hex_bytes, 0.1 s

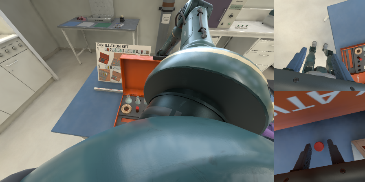R 165 515 513, -3 92 -39, -99 1 12, 38. L -330 137 28, -8 100 4, 58 1 82, 60. Base. Head -55 50. Camera 570, 0 77 64, 100 0 0

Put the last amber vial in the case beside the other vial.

800800800800800800AB5800800800800800800739800800800800800
